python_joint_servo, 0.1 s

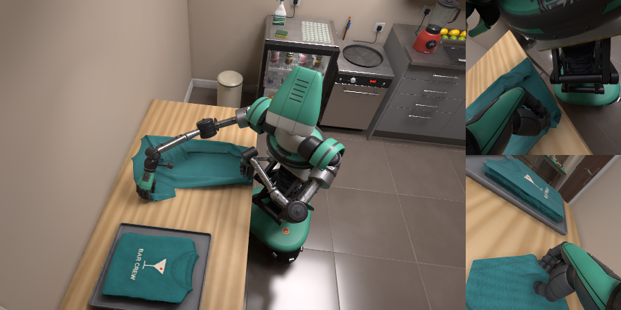R joints 78 40 -44 51 74 -64 -30, 717 -351 16, 0 0 -100, 89 46 0, 24, tips 15 25 125, 21 66 125, 4 63 125, -12 63 122, -27 68 109. L joints 83 13 -70 117 90 -98 -40, 299 -60 79, 24 20 -95, 75 58 31, 0, tips 15 -40 125, 21 -54 127, 5 -53 125, -13 -48 122, -27 -49 109. Torso joints 151. Base. Camera 1094 540 1364, -49 -45 -75, -72 70 5
right.servo_j([1.353, 0.691, -0.775, 0.882, 1.296, -1.111, -0.524])
right.gripper.move(0.024)
right.move_thumb(0.015, 0.025, 0.125)
right.move_index(0.021, 0.066, 0.125)
right.move_middle(0.004, 0.063, 0.125)
right.move_ring(-0.012, 0.063, 0.122)
right.move_little(-0.027, 0.068, 0.109)
left.servo_j([1.446, 0.222, -1.228, 2.042, 1.576, -1.715, -0.705])
left.gripper.move(0.000)
left.move_thumb(0.015, -0.040, 0.125)
left.move_index(0.021, -0.054, 0.127)
left.move_middle(0.005, -0.053, 0.125)
left.move_ring(-0.013, -0.048, 0.122)
left.move_little(-0.027, -0.049, 0.109)
torso.move(0.151)
base.move(0.000, 0.000, 0.000)

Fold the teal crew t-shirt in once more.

right.servo_j([1.346, 0.694, -0.773, 0.888, 1.298, -1.108, -0.524])
right.gripper.move(0.015)
right.move_thumb(0.015, 0.031, 0.125)
right.move_index(0.021, 0.062, 0.125)
right.move_middle(0.004, 0.058, 0.125)
right.move_ring(-0.012, 0.058, 0.122)
right.move_little(-0.027, 0.063, 0.109)
left.servo_j([1.446, 0.221, -1.227, 2.040, 1.577, -1.716, -0.706])
left.move_thumb(0.020, -0.079, 0.104)
left.move_index(0.019, -0.029, 0.115)
left.move_middle(0.005, -0.042, 0.119)
left.move_ring(-0.013, -0.047, 0.122)
